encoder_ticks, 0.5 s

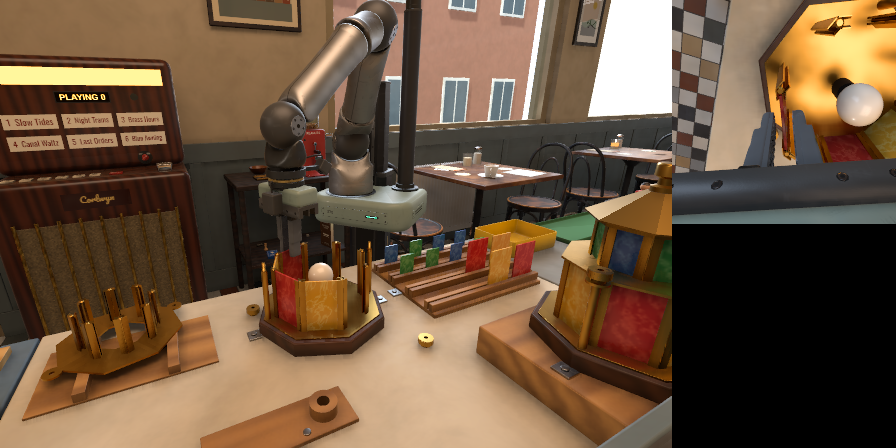R joints -42 40 -40 99 31 52 3, 558 119 111, 0 -1 -100, 24 97 -1, 16. Torso joints 535. Base. Camera 1059 485 362, -84 -45 -32, -46 89 -2
1569,2506,1591,3178,2405,2644,2082,16,535,0,0,2048

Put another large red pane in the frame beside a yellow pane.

1467,2440,1562,3225,2372,2653,2192,16,535,0,0,2048
